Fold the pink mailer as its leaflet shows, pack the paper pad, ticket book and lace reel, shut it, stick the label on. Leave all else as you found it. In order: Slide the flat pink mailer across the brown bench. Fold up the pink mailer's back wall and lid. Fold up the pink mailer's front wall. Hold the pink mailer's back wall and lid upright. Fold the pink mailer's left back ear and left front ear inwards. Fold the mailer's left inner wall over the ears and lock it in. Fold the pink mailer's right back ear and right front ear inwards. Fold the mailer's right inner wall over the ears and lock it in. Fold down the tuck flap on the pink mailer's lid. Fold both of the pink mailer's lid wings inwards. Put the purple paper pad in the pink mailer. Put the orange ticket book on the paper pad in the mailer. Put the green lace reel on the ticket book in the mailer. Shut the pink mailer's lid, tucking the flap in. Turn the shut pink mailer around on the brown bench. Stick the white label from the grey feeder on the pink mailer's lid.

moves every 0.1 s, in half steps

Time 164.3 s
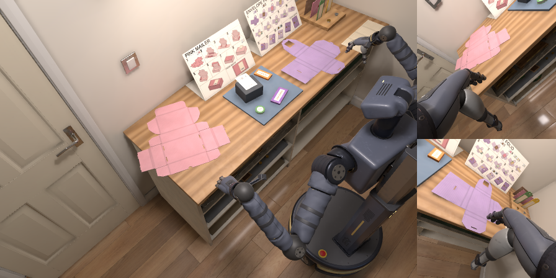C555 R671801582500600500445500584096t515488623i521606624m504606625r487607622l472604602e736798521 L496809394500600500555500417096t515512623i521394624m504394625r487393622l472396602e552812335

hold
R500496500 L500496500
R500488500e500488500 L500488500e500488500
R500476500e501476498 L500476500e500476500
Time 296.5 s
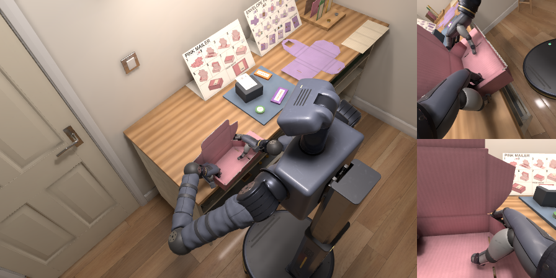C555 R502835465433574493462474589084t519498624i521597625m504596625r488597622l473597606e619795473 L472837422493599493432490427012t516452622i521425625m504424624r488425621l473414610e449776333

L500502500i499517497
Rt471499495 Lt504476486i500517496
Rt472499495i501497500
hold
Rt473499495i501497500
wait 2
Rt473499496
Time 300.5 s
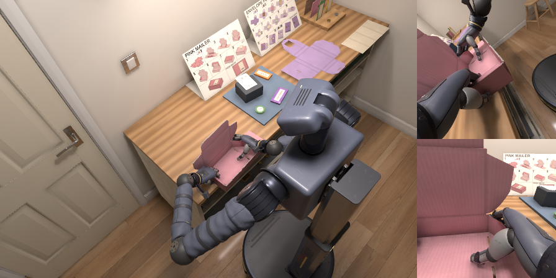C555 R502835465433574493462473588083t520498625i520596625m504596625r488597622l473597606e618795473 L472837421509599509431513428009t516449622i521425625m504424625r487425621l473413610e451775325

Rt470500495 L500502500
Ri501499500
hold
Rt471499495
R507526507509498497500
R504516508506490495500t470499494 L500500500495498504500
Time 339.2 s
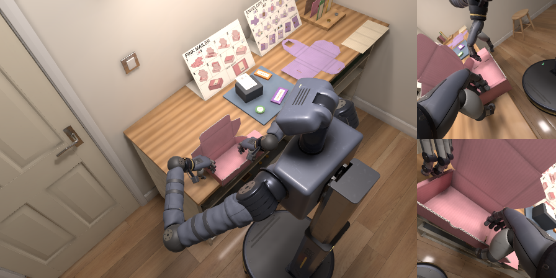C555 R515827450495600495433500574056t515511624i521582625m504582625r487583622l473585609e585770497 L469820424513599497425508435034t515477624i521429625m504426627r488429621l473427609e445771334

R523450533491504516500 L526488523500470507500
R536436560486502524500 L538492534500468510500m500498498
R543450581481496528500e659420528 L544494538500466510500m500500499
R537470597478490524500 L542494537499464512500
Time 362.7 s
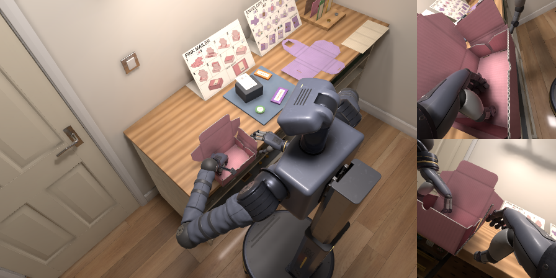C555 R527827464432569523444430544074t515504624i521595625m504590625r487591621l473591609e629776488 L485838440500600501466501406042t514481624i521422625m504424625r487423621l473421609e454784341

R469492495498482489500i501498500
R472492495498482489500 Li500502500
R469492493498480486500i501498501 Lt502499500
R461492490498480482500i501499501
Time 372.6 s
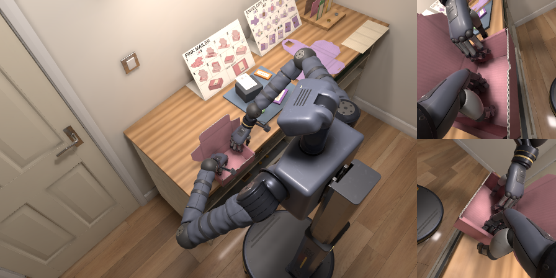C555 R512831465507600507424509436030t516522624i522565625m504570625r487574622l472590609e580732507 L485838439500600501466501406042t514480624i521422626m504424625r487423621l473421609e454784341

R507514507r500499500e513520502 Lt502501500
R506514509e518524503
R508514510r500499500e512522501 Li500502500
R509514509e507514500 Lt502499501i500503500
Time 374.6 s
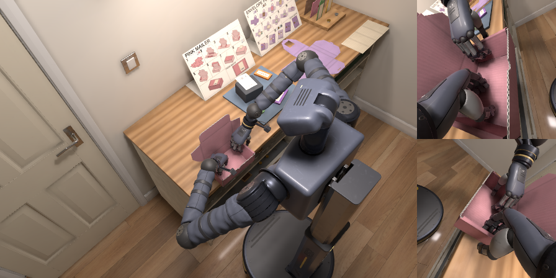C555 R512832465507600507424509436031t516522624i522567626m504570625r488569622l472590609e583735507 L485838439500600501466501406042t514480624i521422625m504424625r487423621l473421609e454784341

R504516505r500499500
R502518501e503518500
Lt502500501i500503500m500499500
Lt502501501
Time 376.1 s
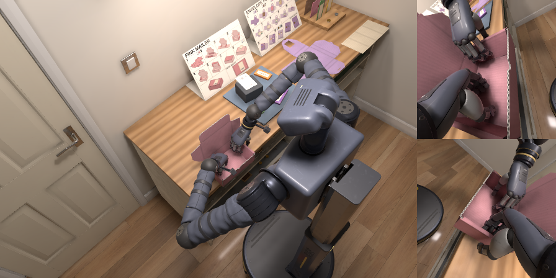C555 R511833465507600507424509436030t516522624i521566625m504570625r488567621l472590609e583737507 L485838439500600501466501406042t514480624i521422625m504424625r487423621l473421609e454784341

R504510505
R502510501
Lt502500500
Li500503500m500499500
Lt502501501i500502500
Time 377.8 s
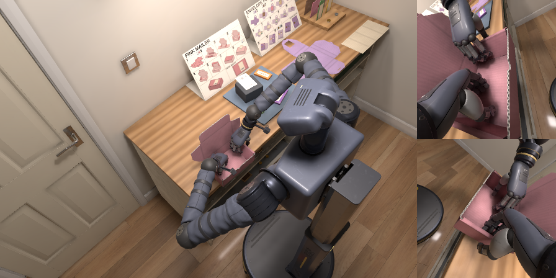C555 R511833464507600507424510436029t516522624i521564625m504570625r488567621l472590609e583737507 L485838440500600501466501406042t513480624i520422625m504424625r487423621l473421609e454784341

hold
R502508501
Lt502500500i500502500
Lm500499500
Lt502501500
hold
Lt502499501
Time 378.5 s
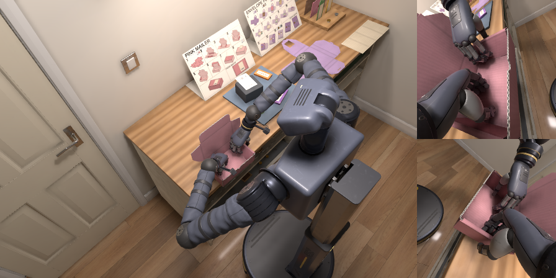C555 R511833464507600507424510436029t516522624i521563625m504570625r488567621l472590609e582737507 L485838440500600501466501406042t514480624i521422625m504424625r487423621l473421609e454784341

Li501503500
Lt502498501m500501500
hold
Li500503500
hold
Lt501499500
Lt501500500i500502500m500499500
hold
hold
Li500502500
Lt502498501i500503500
Lm500501500
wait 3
Lt502500500
Li500502500m500499500
hold
hold
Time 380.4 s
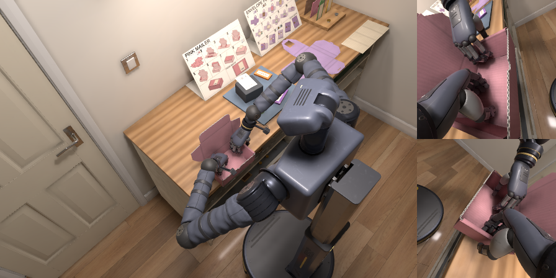C555 R511833464507600507424510436029t516522624i521563625m504570625r488567621l472590609e582737507 L485838439500600501466501406042t513480624i520422625m504425625r487423621l473421609e454784341

Li500502500
Lt502498501i500503500
Lm500501500
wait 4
Lt502500500m500499500
hold
Li500502500
Lt502499501i501503500
Lt502498501
Lm500501500
hold
hold
Li500503500
hold
Lm500499500
Lt501500500
hold
hold
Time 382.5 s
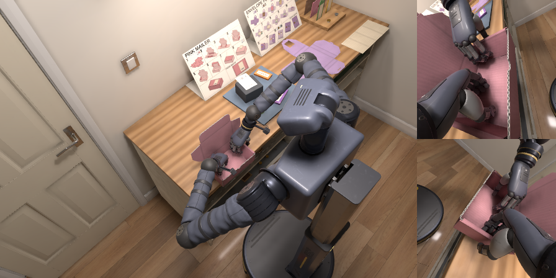C555 R511834464507600507424510436029t516522624i521563625m504570625r488567621l472590609e582737507 L485838440500600501466501406042t514481623i521422625m504424625r487423621l473421609e454784341

Lt501498501
hold
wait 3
R498508499 L499530494
R495514497 L498532496t502500500
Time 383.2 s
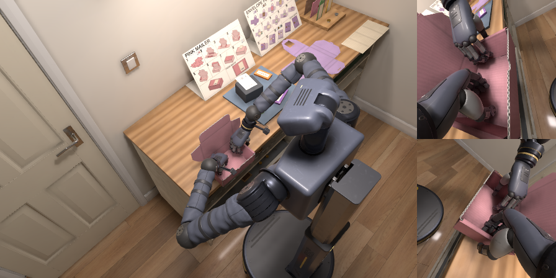C555 R511834463507599507424510436028t516522624i521562625m504570625r488567621l472590609e582738507 L485838440500600501466501406042t514480624i521422625m504424625r487423621l473421609e454784341

R495518497t500503500i500494500m500497500
R497516500 Li500502500
R503510509t500504499i499495499m500497499
R510508514t500506499i499494499m500498500r500499500 L497532493t501497501i500502500m500501500
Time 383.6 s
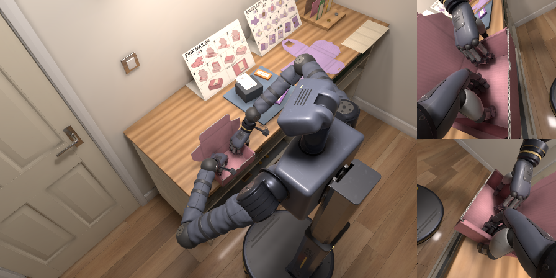C555 R511836463507600507424510436025t516524624i521562626m504566624r488567621l472590609e581739506 L485838440500600501466501406043t514481623i521423625m504424625r487423621l473421609e454784341

R515506518t500506499i499493498m500498500 Lt501496501i500503500
R518508520t500503500i500490497
R520508524t500503500i500489497r500499500
R522508525 Lt501498500
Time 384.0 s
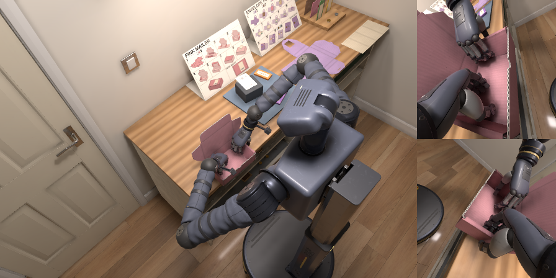C555 R513835465506600506424509436024t516529623i522567627m504568625r488567622l472590609e584739507 L485838440500600501466501406037t515476623i521422625m504425625r487423621l473421609e454784341

R524508524 Lt500502501i500503500m500499500
R523508523 Lt499505501
R516508519
Rt500500499 Lt499508501
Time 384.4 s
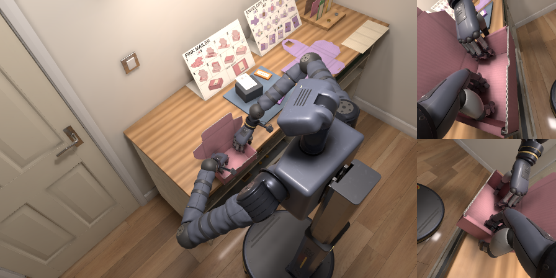C555 R515835467506600506424509436025t516529623i522569628m504570626r488568622l472590609e587739508 L486838440501600502466502406034t516473623i521423625m504425625r487423621l473421609e454784341

Li500502500
hold
Lt498509502
hold
hold
hold
Li499501500
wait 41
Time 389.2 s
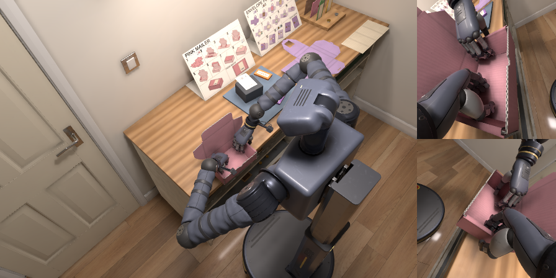C555 R515835467506600506424509436025t516529622i522569628m504570626r488568622l472590609e587739507 L486838440501600502466502406034t516473623i521423625m504424625r487423621l473421609e454784341

hold
hold
hold
hold
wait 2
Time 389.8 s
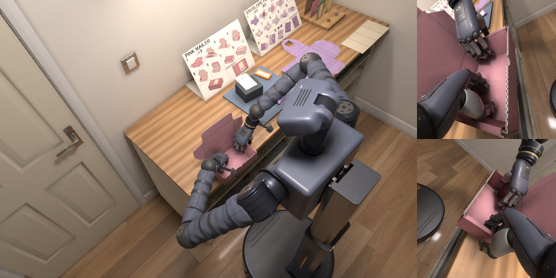C555 R515835467506600506424509436025t516529622i522569628m504570626r488568622l472590609e587739507 L486838440501600502466502406034t516473623i521423625m504424625r487423621l473421609e454784341

hold
hold
Rt500501500i499484496
Rt500502500m501495498
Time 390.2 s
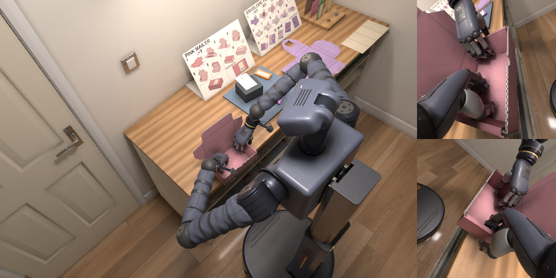C555 R515835467506600506424509436025t516530622i522569627m504569626r488568622l472590609e588739507 L486838440501600502466502406034t516473623i521423625m504424625r487423621l473421609e454784341

Rt500503499i499483495m501494498
Rt500504499
R509508511t500504499i498483495r500497499
Rt500504499i498483495m500495498
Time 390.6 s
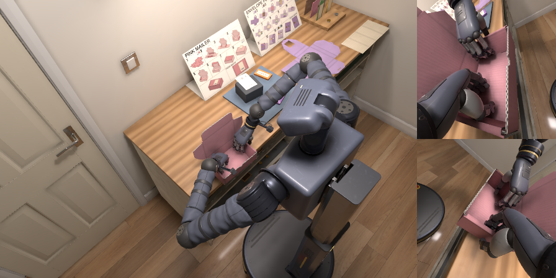C555 R515835467507600506424509436019t516534622i522567627m504568625r488567622l472590609e588739507 L486838440501600502466502406034t516473623i521423625m504424625r487423621l473421609e454784341

Rt500504499i499482495m500495498
Rt500504499
Rt501504499i499482495m500495499l500499500
R506506509t501505499i499482495m500495499
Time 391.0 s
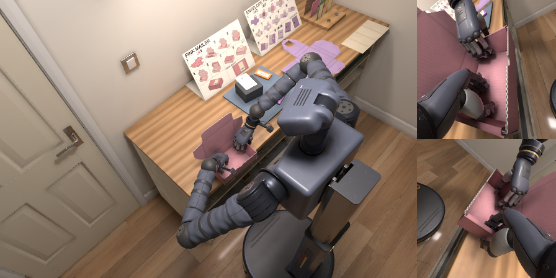C555 R515835467507600507424509436016t516536621i522566627m504567625r488566621l473590609e588739508 L486838440501600502466502406034t516473623i521423625m504424625r487423621l473421609e454784341

R503506507t501506498i499481494m500495498r500498500
R499506504t501507498m500495498l500498500
R496506502t501508497r500498500
R494506501t501513496i498479494m500493499r500498499l500498501e488494499 L494518491t499513502i500498501m500496501r500497501l499497500
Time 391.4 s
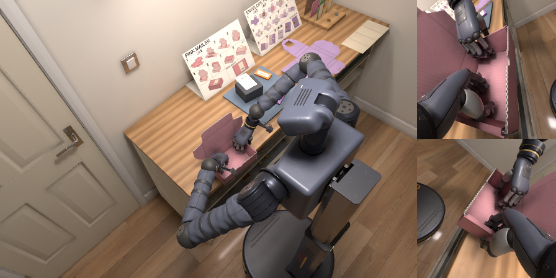C555 R515835467507600507424510436014t516535621i522563626m504564624r488564621l473587609e587739507 L486838440501600502466502406034t516473623i521423625m504424625r487423621l473421609e454784341

R492506501t501515495r500498499l500498500 L494496491t499524503i500489502m500486502r500488501l499486498
R491504503t501518493i498480493r500498500l500499500 L499470494498492499500t499531502i500479501m500476501r500476501l500480495
R493504503t502521492i498480493m500495499 L507446500500478493500t500528499i500478499m500477500r500479500l500482494
R496504499t503521492i499481493m500495499l500499500 L518436503502470490500t499523496i500486498m500483499r500487499
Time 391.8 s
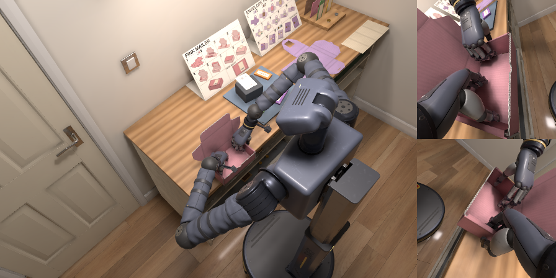C555 R513836467508599507424510436005t515538621i520557626m504559624r488562621l473586609e585738507 L486832439503600501473501404084t516501625i521402626m504402626r487401623l472402605e454784340

R498502499t503520492i500482493m500495499r500498500l500499500 L523436506502468490500i500492498m500492499r500492499
Rt504523490i499480493m500495499r500497499 L524444504501468488500t500505499r500495499
Rt504524489i498479492m500494498l500499500 L525456503500468490500t500499500l500499500
Rt504525489i499478492r500498500 L527474499500466493500
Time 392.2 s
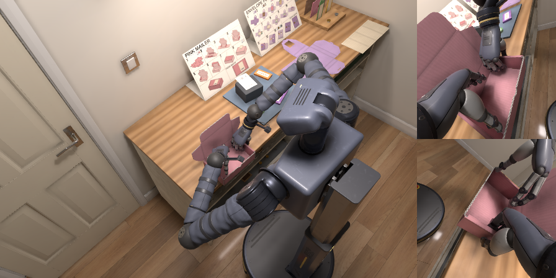C555 R513835467508599507424510436005t514537622i516556626m504558624r488559620l473584609e584738507 L491820440510599503497503400096t515514622i521394624m504394625r487393622l472398603e456787341

L531490497502466494500l500498499
L532498496501466496500
L532500496501466496500
Rt502526488r500498499l500499500 L533500494501466496500
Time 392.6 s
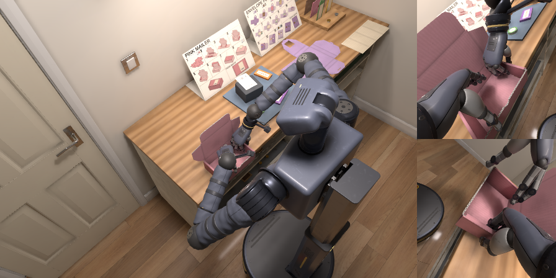C555 R513835467507599507424510436004t517537622i524556627m504557624r488558621l473584609e584738507 L498818439513599507523504403096t515513623i521394624m504394625r487393622l472396603e464794342

L535500492499468494500
L533500494499468494500
L533500494501466496500
L533500494501466496500e550530515
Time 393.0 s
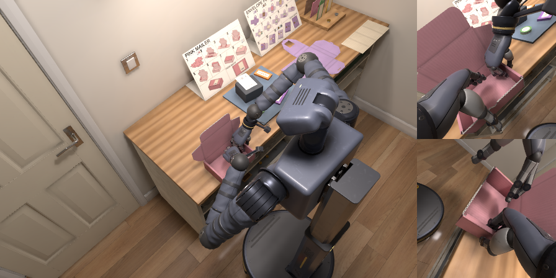C555 R513835467507600507424510436004t517537622i524556627m504557624r488558620l473583610e584738507 L505818438515598511547502412096t515513623i521394624m504394625r487393622l472396603e475802344

L533500494501466496500e551526518
L534506497500468493500
L538518502501472488500
Rt501526487i495478490m501495499l500499500 L536540511503480482500
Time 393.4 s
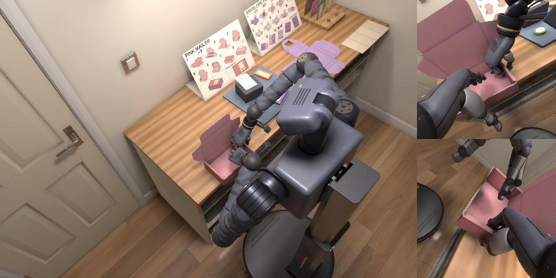C555 R513835467507600507424510436004t517537622i524556627m504557624r488558620l473583610e584738507 L513820438518597515567499426096t515513623i521394624m504394625r487393622l472396603e486807347

L534564521507490476500
L526572523508498479500
L516564516505500489500e507502480
L507542507
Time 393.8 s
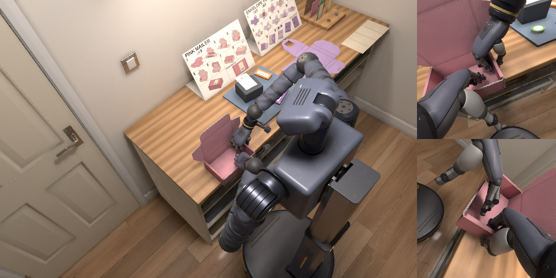C555 R513835467507600507424510436004t517537622i522556627m504557625r488558620l473582610e584738507 L519833442530593520570493428096t515513623i521394624m504394625r487393622l472396603e491809342

L503518502501500498500
hold
hold
hold
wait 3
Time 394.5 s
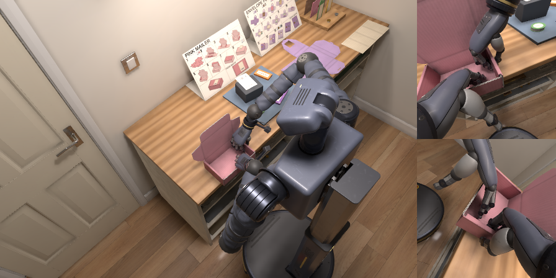C555 R513835467507600507424510436004t517537622i522556627m504557625r488558620l473582610e584738507 L520835442530593520570493428096t515513623i521394624m504394625r487393622l472396603e492809342

R502508501 L495458494496498512500t500491502i500504501m500505500r500505500l500504502
R502510501 L488420486491498523500t500484502i500512501m500512500r500512500l500509505
R502512501 L476418488491506523500i500514501m500512500r500512500l500510505
R502514501 L466442493493518517500i500511500m500512500r500512500l500511504e458486529
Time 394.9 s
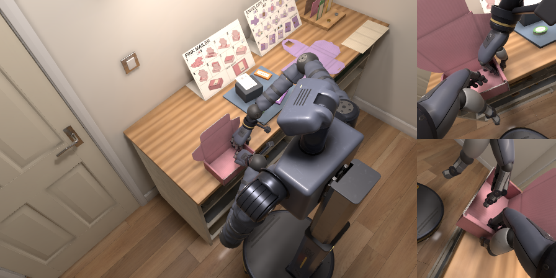C555 R513835467507600507424510436004t517537622i522555627m504557625r488558620l473582610e584738507 L517823440519597516569499428079t515500624i521406626m504404625r487404622l472405607e491809348

L456468496495528511500t500495500i500511500m500512500r500512500l500510502e439476506
L453486497498532506500t500500498i500511500m500512500r500512500l500512501e434472486
L455494498499534502500t500499498i500511500m500512500r500512500l500505500
Rt500520491i497484493m500498499 L456496501499534502500t500492499i500505500m500505500r500505500l500504500
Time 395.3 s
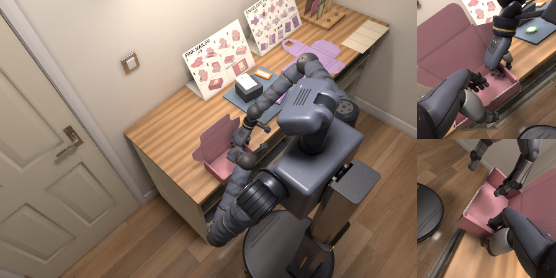C555 R513835467507600507424510436004t517537622i522555627m504557625r488558620l473582610e584739507 L508819439516598510551500414060t515495625i521420626m504419626r487419622l473419609e478803346

Rt500507498i499494499m500499500r501500500 L454496502499534502500t500489500i500504500m500504500r500504500l500503500
Rt500499500i501501500m500501500r500501500l500501500 L456498501499534502500t500499500
Rt501498500i502502500m500502500r500502500l500503500 L457498499499534502500t500493500i500507499m500505499l500501500
R502502501500498500500t501497500i501503500m500503500r499504500 L458498500499534502500t500497500i500501500m500501500
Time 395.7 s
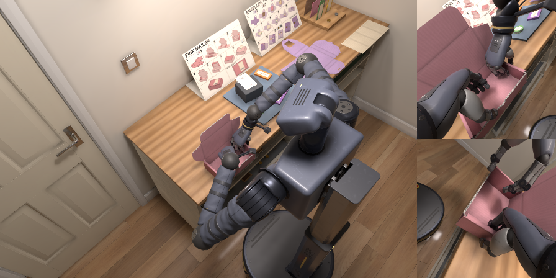C555 R513837467508599507424510436008t516534622i522556627m504558625r488559620l472583610e584739507 L498818438517598505528500404048t515488625i521425625m504424625r487423622l473421609e465795342

R503466500498496503500t501497500i500506500m500505500r500505500 L466502500499532504500t500493499i500502499m500502499
R504432498494494505500t499488501i500519498m500511500r500511501l500507499 L474506502501532508500t500498500i500497500m500499500
R510432500485498507500t499486501i500521497r500508501l500505499 L482512502500532510500
R520454499480502508500t499491501i499511497r500506501l501501500 L483514503500532510500
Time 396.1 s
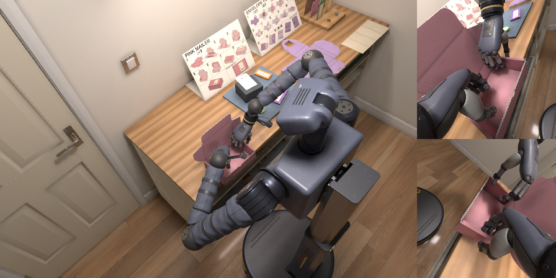C555 R513826466504600502425504434030t516523623i522570626m504568625r488569621l472590609e591736508 L492819438512599501504501400043t515482624i521425625m504424625r487423622l473421609e458788340

R525466503477504506500t499500501i499502499l500499500 L485514504502532511500
R527468504477504506500i499497501l500497500 L485516504502532511500
R524476507485502504500i500498500l500496500 L483520503501532513500
R519488511l499497500 L484530501499530512500
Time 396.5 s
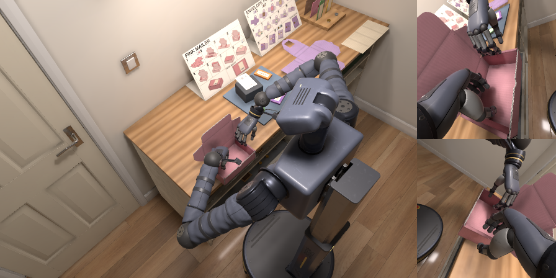C555 R519820467499599487424491436033t515523624i521571626m504570625r488571621l473586609e604740508 L488823439504600500479501402043t515482624i521424625m504424625r487423622l473421609e454784341

R509496509i500499500l500496500 L490556500500522507500
Rl500495500 L494578501500512503500
Rl500493500 L498566499
Rl500492500 L500540500
